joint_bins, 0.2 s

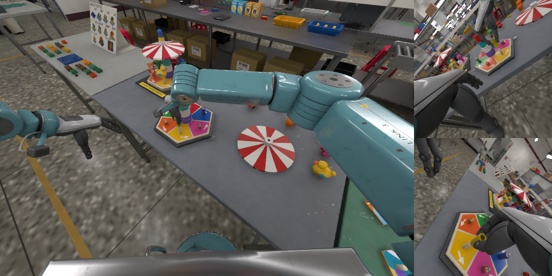R joints 96 4 -91 83 55 -66 58, 554 100 109, 0 1 -100, 88 48 0, 11, tips 15 33 125, 21 59 126, 3 59 125. L joints 34 84 -26 124 79 -53 8, 452 331 110, 0 0 -100, -87 50 0, 96, tips 15 12 123, 21 -106 124, 4 -106 125. Torso joints 239. Base. Camera 171 -2 485, 61 -2 -79, -3 -100 0

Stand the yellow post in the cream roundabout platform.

124 133 130 132 126 134 130 0 128 128 128 128 128 128 128 128 128 128 128 128 128 128 128 128 255 128 128 128 128 128 128 128 128 128 128 128 128 128
